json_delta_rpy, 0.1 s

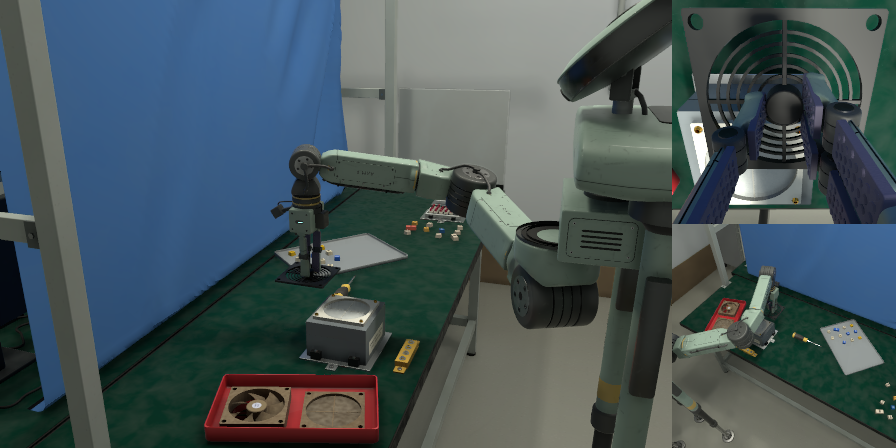R 757 -227 171, 1 -1 -100, -2 -100 1, 23. Base. Camera 240 1002 712, 32 -89 -31, -94 -34 -2

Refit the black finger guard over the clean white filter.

{"arm": {"position": {"x": -22.5, "y": 7.5, "z": 9.6}, "grip": 0.18}}
